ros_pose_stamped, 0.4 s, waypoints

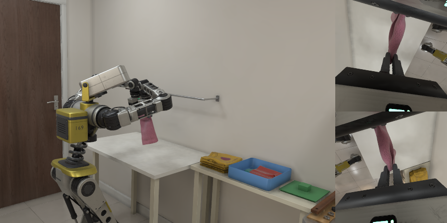R 447 -52 311, 25 0 -97, 97 0 25, 11. L 446 52 312, 26 0 -96, -96 0 -26, 8. Base. Camera -819 -1499 649, 69 70 -16, 71 -70 4
right_pose: {position: {x: 0.4473, y: -0.0516, z: 0.3109}, orientation: {x: 0.700, y: 0.702, z: 0.091, w: 0.090}}
right_gripper: {position: 0.0112}
left_pose: {position: {x: 0.4455, y: 0.0521, z: 0.3116}, orientation: {x: -0.701, y: 0.701, z: -0.094, w: 0.094}}
left_gripper: {position: 0.0081}
base: {forward: 0.0000, left: 0.0000, turn_left: 0.000}

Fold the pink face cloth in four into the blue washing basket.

right_gripper: {position: 0.0080}
left_pose: {position: {x: 0.4455, y: 0.0521, z: 0.3117}, orientation: {x: -0.702, y: 0.700, z: -0.094, w: 0.094}}
left_gripper: {position: 0.0063}
base: {forward: 0.0000, left: 0.0000, turn_left: -0.001}
